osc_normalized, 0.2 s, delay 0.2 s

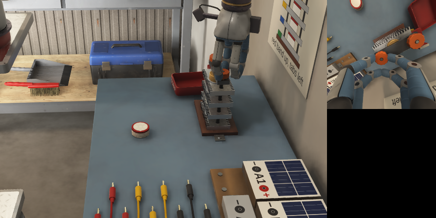R 843 -237 1000, 1 0 -100, 45 89 0, 21, tips 18 -18 145, 18 19 145, -18 5 140, -18 -5 140. Camera 631 -1082 1455, 7 84 -54, 100 -7 1

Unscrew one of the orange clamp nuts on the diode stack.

[-0.013, 0.048, 0.003, 0.000, 0.002, 0.683, 0.90, 0.000, 0.000, 0.000, 0.000, 0.000, 0.000, 0.000, 0.000, 0.000, 0.000, 0.000, 0.000]
